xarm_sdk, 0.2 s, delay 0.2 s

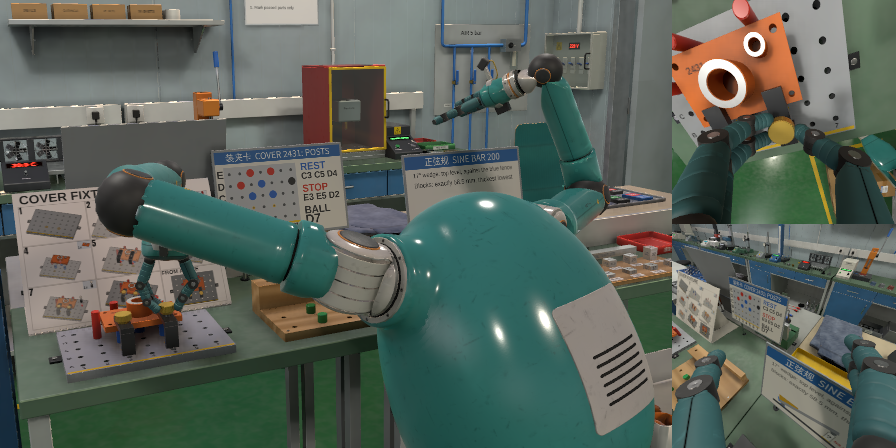R 405 -423 404, 89 21 -42, 28 -96 11, 126, tips 0 -75 146, 12 74 147, -12 74 147. L 524 274 92, 1 4 -100, -64 -77 -4, 21, tips 0 19 145, 12 -19 146, -12 -20 146. Base. Camera -642 956 547, 70 -67 -23, -70 -72 -1
right.set_servo_cartesian([404.7, -423.1, 404.0, 165.6, -64.6, 29.2])
right.set_gripper_position(850)
right.move_thumb(0.0, -74.9, 145.6)
right.move_index(11.5, 73.6, 146.7)
right.move_middle(-11.5, 73.6, 146.7)
left.set_servo_cartesian([524.4, 273.7, 92.2, -177.8, 0.8, -39.7])
left.set_gripper_position(144)
left.move_thumb(0.0, 18.6, 144.8)
left.move_index(11.5, -19.4, 146.4)
left.move_middle(-11.5, -20.1, 146.3)
base.move(0.0, 0.0, 0.0)

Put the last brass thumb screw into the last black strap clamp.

right.set_servo_cartesian([405.2, -423.9, 403.0, 165.7, -64.6, 29.1])
left.set_servo_cartesian([523.2, 273.5, 92.0, -178.0, 0.7, -93.9])
left.set_gripper_position(43)
left.move_thumb(0.0, 12.8, 142.9)
left.move_index(11.5, -12.2, 144.3)
left.move_middle(-11.5, -13.0, 144.3)
base.move(-0.1, 0.2, 0.0)
